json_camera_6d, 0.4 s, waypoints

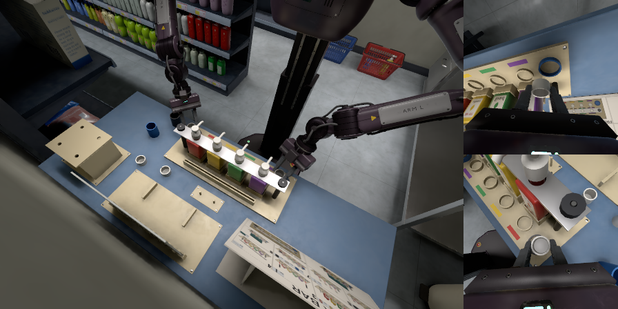R -166 -117 850, 15 85 50, -92 30 -24, 37. L 175 66 744, -44 70 56, 59 70 -41, 37. Base. Camera 719, 4 -54 -84
{"right": {"position": [-0.166, -0.117, 0.850], "rotation": [0.355, 0.422, -0.834, -0.923, 0.302, -0.240], "gripper": 0.037}, "left": {"position": [0.175, 0.066, 0.744], "rotation": [0.678, -0.152, 0.720, 0.590, 0.697, -0.409], "gripper": 0.037}, "base": [0.000, 0.000, 0.000]}

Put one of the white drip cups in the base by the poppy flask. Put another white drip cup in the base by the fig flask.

{"right": {"position": [-0.109, -0.088, 0.823], "rotation": [-0.187, 0.437, -0.880, -0.970, -0.224, 0.094], "gripper": 0.000}, "left": {"position": [0.131, 0.049, 0.758], "rotation": [0.577, -0.251, 0.777, 0.722, 0.601, -0.342], "gripper": 0.027}, "base": [0.000, 0.000, 0.000]}
